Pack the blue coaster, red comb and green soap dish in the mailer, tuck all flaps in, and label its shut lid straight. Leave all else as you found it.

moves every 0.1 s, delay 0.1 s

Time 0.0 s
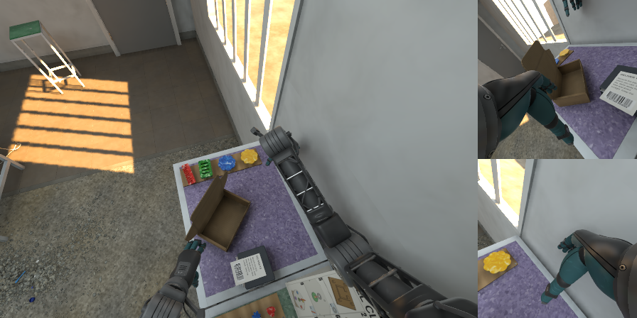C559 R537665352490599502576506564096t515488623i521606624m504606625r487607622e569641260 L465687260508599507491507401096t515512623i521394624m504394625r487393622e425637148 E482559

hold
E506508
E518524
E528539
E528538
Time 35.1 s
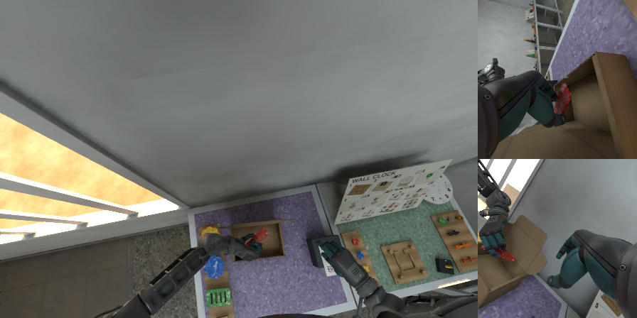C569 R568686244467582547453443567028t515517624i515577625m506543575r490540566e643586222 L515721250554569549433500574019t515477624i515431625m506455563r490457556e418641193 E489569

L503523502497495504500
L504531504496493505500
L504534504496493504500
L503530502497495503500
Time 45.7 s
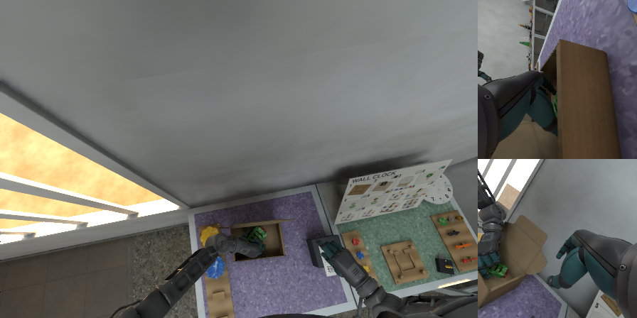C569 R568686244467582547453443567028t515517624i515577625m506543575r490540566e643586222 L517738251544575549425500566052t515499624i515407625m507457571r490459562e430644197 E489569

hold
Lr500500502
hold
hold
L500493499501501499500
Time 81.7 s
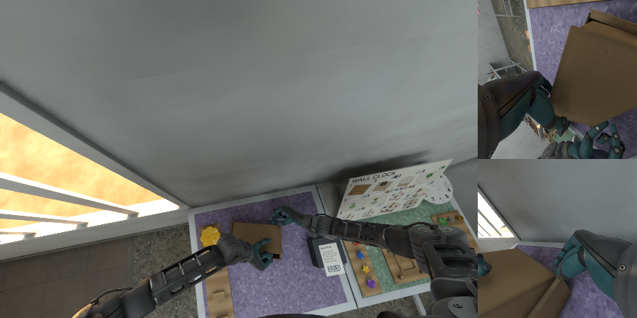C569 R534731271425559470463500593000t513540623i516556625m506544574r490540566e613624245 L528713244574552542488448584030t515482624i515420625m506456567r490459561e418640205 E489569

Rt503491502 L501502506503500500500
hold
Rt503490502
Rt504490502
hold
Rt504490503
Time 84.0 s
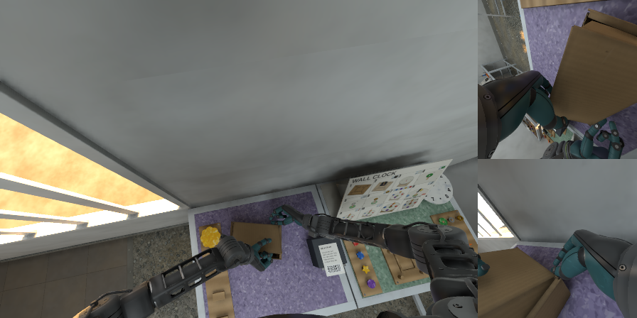C569 R536735269425559470462500593000t515538624i516556625m506544574r490540566e615628244 L530717242574550544488445582029t515482624i515420625m506456566r490459561e420645202 E489569

hold
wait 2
Rt504489503 L501504504501501500500
L501506503500504501500r500500499
L500510500499508502500t500495500i500509500
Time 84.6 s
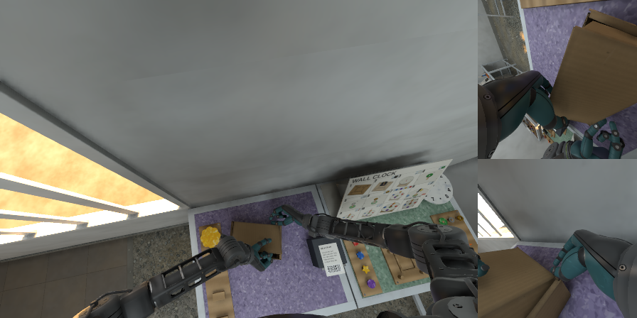C569 R536735269425559470462500593000t516537624i516556625m506544574r490540566e615628244 L530718241574550544489444582029t515482624i515421625m506456566r490459561e420645202 E489569

L498512499498511503500
Rt504490502 L498512498494509504500t500495499i500509499
L499508498489506505500t500495500i501509499
Rt503491502 L500505498485502505500t500496500i501509499
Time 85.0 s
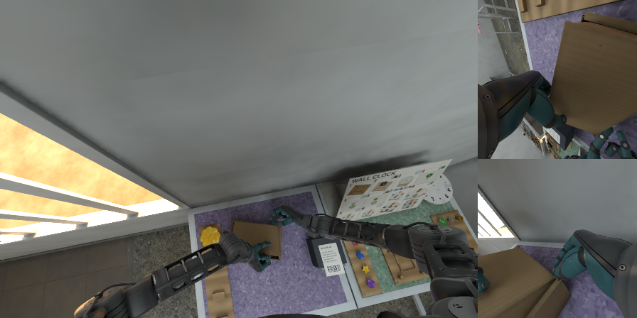C569 R536735269425559470463500593000t516537624i516556625m506544574r490540566e615628244 L529721239577555532502448585023t515478624i515424625m506456566r490459561e422645207 E489569

L501504497483499506500t501495500
Rt502491502 L501505496484498508500
L502505494487498509500t504495499m500500499
Rt501494501 L501506494490497509500m500500498r500499499
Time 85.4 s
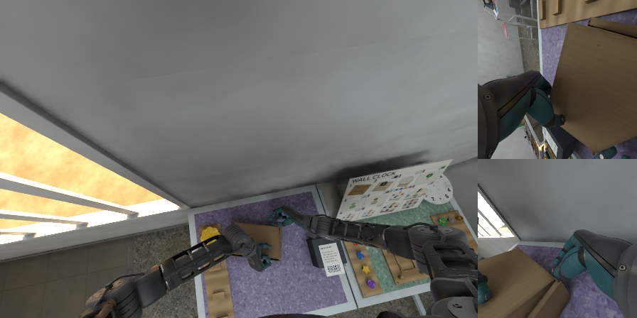C569 R536735268425559470463500593000t517534625i516556625m506544574r490540566e615628243 L529724236571568517506470595020t512477624i515427625m506456568r490459561e428645212 E489569

Rt500495501 L501507492491497510500t503498500i500504500
Rt499496501 L501509492489498512500t501499500i500501500m500500501r500500499
Rt498498500 L502510493487498513500t500500501i500498500r500501501
Rt498501500 L502509495488499512500t500502500i500496500
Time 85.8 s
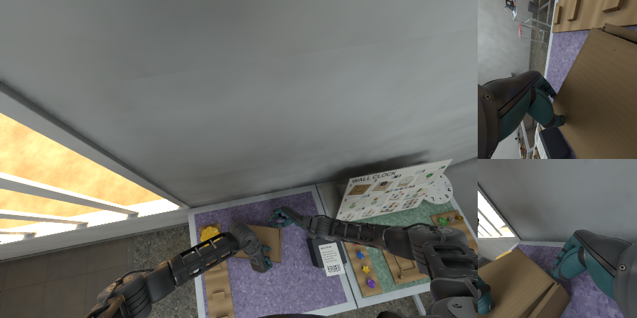C569 R534731270425559470463500593004t517531626i516556625m506544574r490540566e613624245 L527722235561578511506482598021t512478624i515428626m506456567r490458560e431641216 E489569

Rt498504499 L501507495490499509500t501503500i500495500
Rt499506499 L500505497494500505500i500497500
hold
Rt500503499 L499501499499500501500
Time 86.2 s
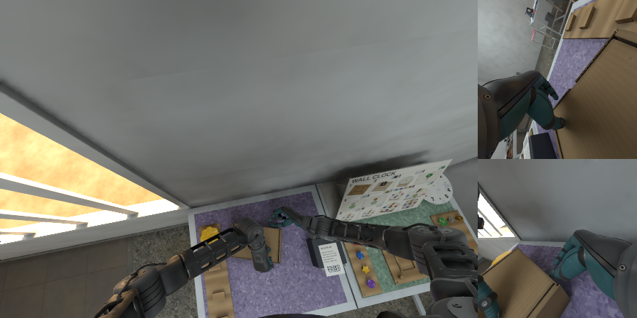C569 R536735268425559470463500593000t515535625i516556625m506544574r490540566e615628243 L529729231551586501506496600029t510483624i515423626m506456568r490459561e441645218 E489569

Lt503498500
hold
Lt504497500
R500499500 L499500499
R500493502 L499491499t505497500
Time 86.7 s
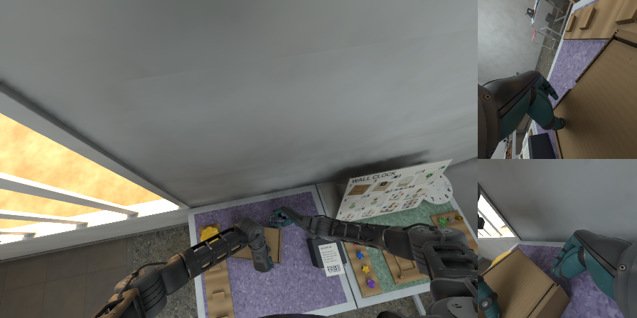C569 R536735268425559470463500593000t515537624i516556625m506544574r490540566e615628243 L529729231550587501506496600029t510483624i515423626m506456568r490459561e441645218 E489569

R501485504 L496481501t505493501i500506500m500501506r500501505
R504476503502501499500 L482479509499498498500t502499500i500502499
R508471496505502498500t500493500i499507500 L465483516499497496500t501494499i501508499m500500503r500500503
R516477478510504497500t500485500i499515500e527481474 L452489521498496495500t500496500i500505500m500499501r500500501
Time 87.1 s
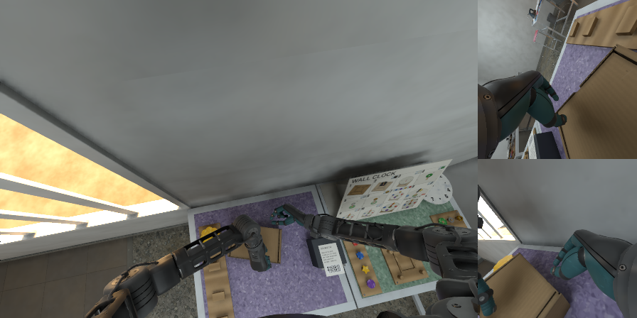C569 R537728269425561472464498593000t515537624i516556625m506544574r490540566e620624242 L524723233551586501504497600022t515478624i515426625m506457573r490460565e435645218 E489569

R524485462515506496500 L448492523498496494500t500497500i500503500r500500501
R532490452519508494500 L446494525498495494500t499498501i499503501m500500501e462490492
R534492449521510492500 L447494524498495494500t500497500i500504500
R538493449521511490500 L457495519499496495500t499500500i500502500
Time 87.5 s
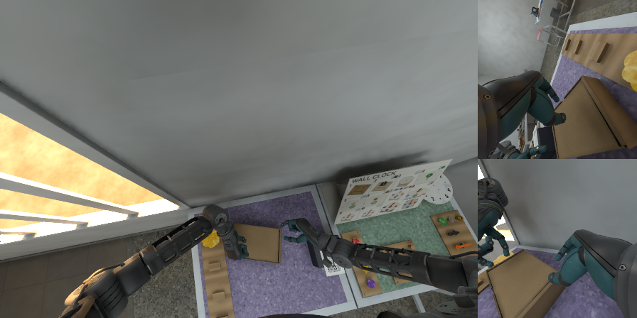C569 R548717254430571498474476593020t515523624i515571625m506544574r490540566e630611225 L498714247559581502497499600014t515473624i515432626m506457574r490460566e412636217 E489569

R540492449521512490500 L470497514500498497500t500493498i501508498m500500499r500500499
R543491450521513489500 L485499507t500501500i500501500m500500501r500499500
R544491452521514487500 L495500503t501495499i501505499m500500499r500500499
R544491454521515486500e493500465 L500500500t501490497i501510497m500500497r500500497
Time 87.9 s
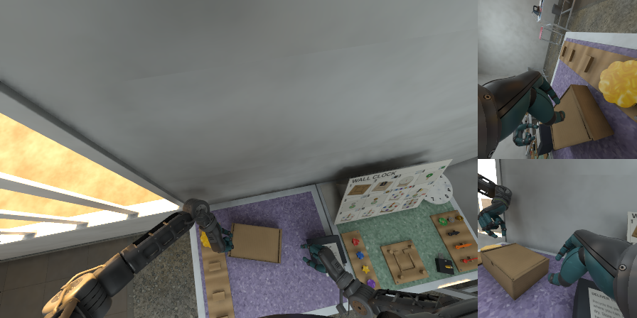C569 R566718235443577528483455588020t515522624i515571625m506544574r490540566e634612210 L491717248561579504495499600009t515471624i516436625m506457574r490460566e409638214 E489569

R545491456520516486500 Lt501486496i502513496
R547491458520516485500 Lt499505502i498494502m500500502r500500502
R546491460519516484500 Li498489503m500500502r500500503
R539492467516514485500 Lm500500502
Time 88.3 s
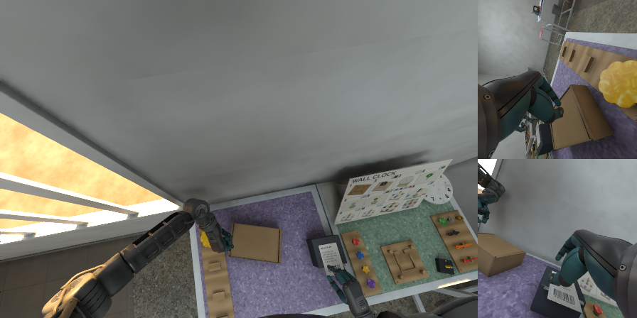C569 R587709218473573563490432573020t515522624i515571625m506544574r490540566e626609193 L489713250561579503495500600006t515468624i515437625m506457573r490460566e407634216 E489569

R529494476512510488500 Lm500500501
R516496487507506494500
hold
hold
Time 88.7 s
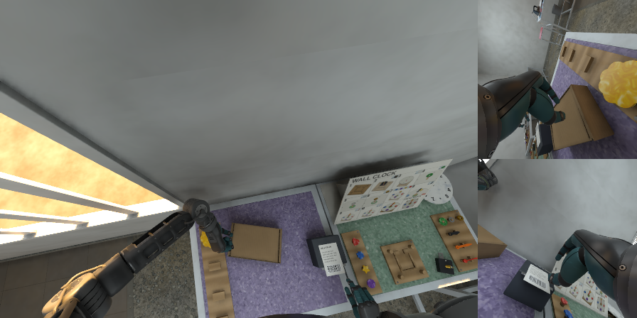C569 R596707212487567573489426566020t515522624i515571625m506544574r490540566e621611187 L489713250561579504495500600011t515472625i515435625m506457574r490460566e407634216 E489569

hold
hold
R499508501t500501500
R498516503t500506499i500496499m500500499
R496527506t500501500i500501500m501500500
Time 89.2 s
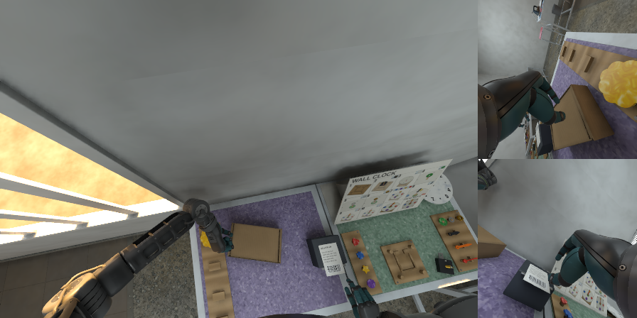C569 R595709212488567573489426566019t515523624i515571625m506544574r490540566e618613187 L490713250561579504495499600011t515472625i515435625m506457574r490460566e407634216 E489569

R495534509500500499500t500504500i500497500m500500499
R495529514t500498501i500501501m500500501
R496520516t500498500
R498511515 L501500500500500499500
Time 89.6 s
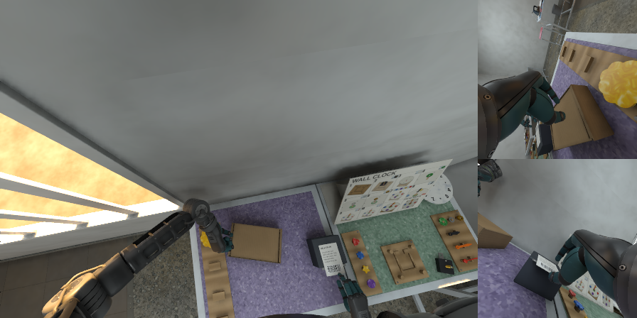C569 R593721217488567574489425566017t515525624i516570625m506543574r490540566e608623189 L489713250561579504495499600011t515472625i515435625m506457574r490460566e407634216 E489569

R498506511
R499502506
R500500502500500500500i499500500
hold
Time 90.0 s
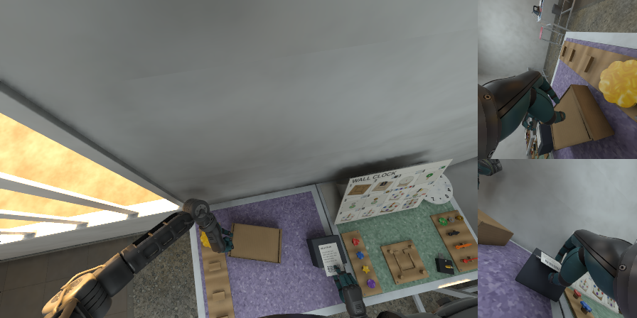C569 R593723221488567573489426566019t515523624i516570626m506544575r490540566e608624190 L489713250562579504495500600011t515472625i515435625m506457574r490460566e407634216 E489569

R500500500t500504500i500494499
hold
Rt500504500i500495500
Rt500503500i500497500
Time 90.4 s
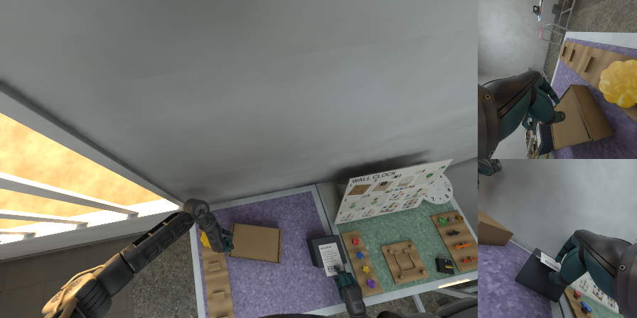C569 R593723221488567573489426566013t515527624i515565625m506544575r490540566e608624190 L489713250562579504495500600011t515472625i515435625m506457574r490460566e407634216 E489569

Rt500503500i500496500
Rt499503500i500496500
Rt499504500i500496500
Rt500504500i501496500
Rt500504500i500495500
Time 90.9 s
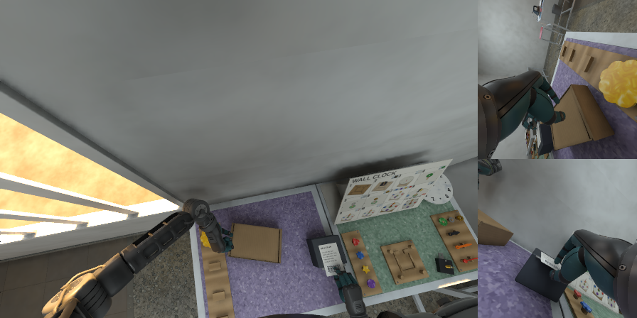C569 R593723221488567573489426566006t515531624i515561625m506544575r490540566e608624190 L489713250562579504495500600011t515472625i515435625m506457574r490460566e407634216 E489569

Rt500504500i500496500
Rt500504500i500495500
Rt500504500i500495500
Rt500504500i500499500
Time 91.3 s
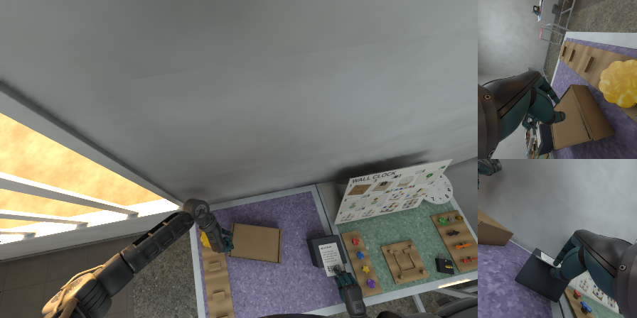C569 R593723221488567573489426566000t515536624i516556626m506544575r490540566e608624190 L489713250562579504495500600011t515472625i515435625m506457574r490460566e407634216 E489569

Rt500505500i500500499
Rt500505498i501492497m500500499
Rt501509497i502486496m500500497r500500498
Rt501512495i503482493r500500497
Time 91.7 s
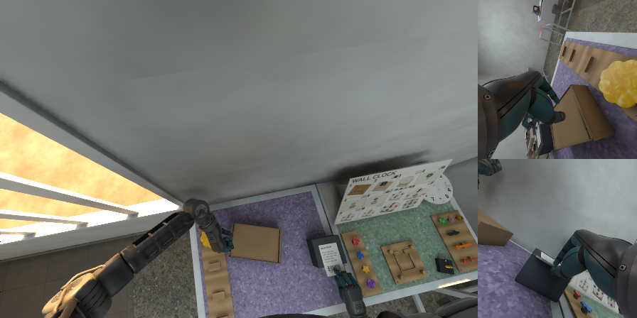C569 R593723221488567573489426566000t515539625i516556626m506544574r490540566e608624190 L489713250562579504495500600011t515472625i515435625m506457574r490460566e407634216 E489569

Rm500500497r500500497
Rt501511496i503484494m500500497r500500497
Rm500500497r500500497
Rt501509497m500500497r500500497
